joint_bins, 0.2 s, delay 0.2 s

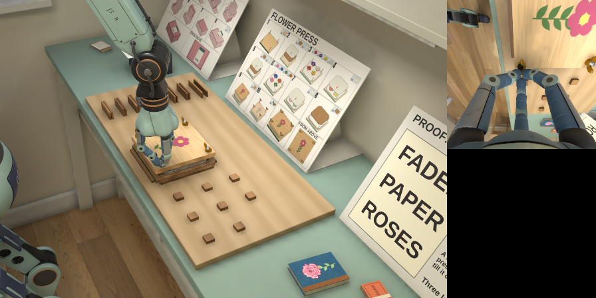R joints 19 26 119 4 27 -1, 396 -144 888, 3 -2 -100, 93 -37 4, 0, tips 0 -8 147, 7 5 147, -6 3 146. Torso joints 283. Base. Camera 161 -1090 1632, 31 75 -59, 93 -36 3

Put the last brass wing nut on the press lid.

128 131 126 128 129 142 0 128 128 128 128 128 128 128 128 128 128 128 128 128
